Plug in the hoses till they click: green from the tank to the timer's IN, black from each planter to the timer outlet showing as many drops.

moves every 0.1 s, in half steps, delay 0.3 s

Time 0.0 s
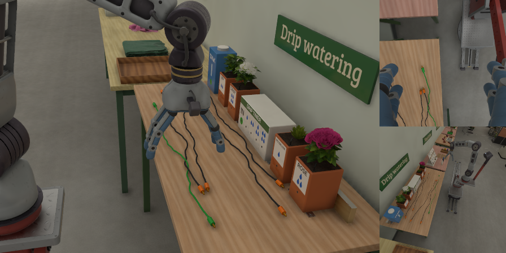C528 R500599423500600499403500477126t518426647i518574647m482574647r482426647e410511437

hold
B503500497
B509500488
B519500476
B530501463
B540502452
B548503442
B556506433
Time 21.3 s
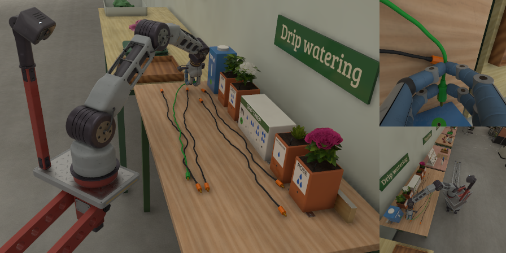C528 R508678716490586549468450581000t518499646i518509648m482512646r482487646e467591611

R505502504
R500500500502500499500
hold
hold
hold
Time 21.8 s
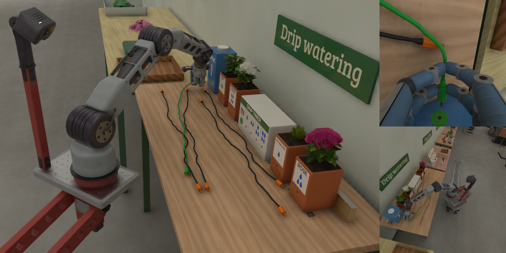C528 R514679721493585552474448581000t518499646i518509648m482512646r482487646e470597613

R501500502
R507500503
R510500503
R511500502
R511500502
R513500501
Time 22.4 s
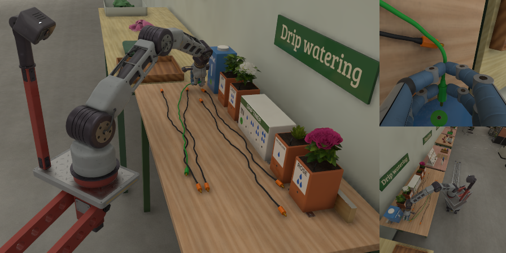C528 R515680721493585553473448581000t518499646i518509648m482512646r482487646e470597613

R510500500
R510498500500498500500
R511500502
R513500501
R511500502
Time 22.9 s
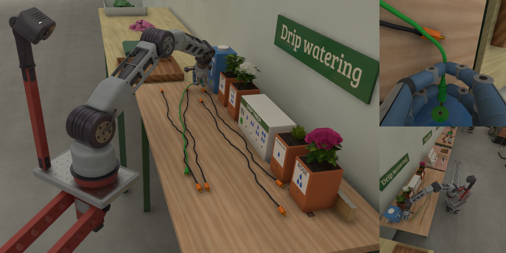C528 R518680721493585552473448581000t518499646i518509648m482512646r482487646e472599614

R511498502
R512500503
R512500503
R511500502
R510498500
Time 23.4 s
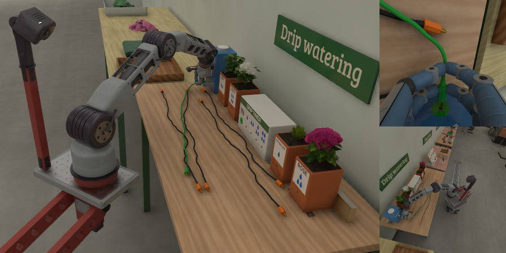C528 R520679722493585552472448581000t518499646i518509648m482512646r482487646e473601614

R511496502
R513496501
R516494501
R518494502
R517496503
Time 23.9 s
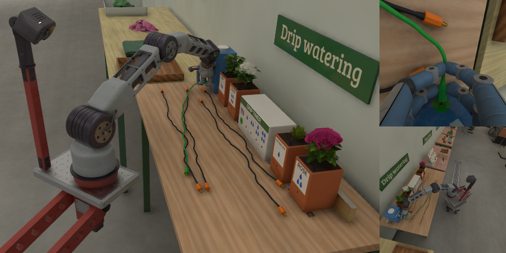C528 R523679722493585552472448581000t518499646i518509648m482511646r482487646e475603614

R520494503
R521496505
hold
hold
R520496503
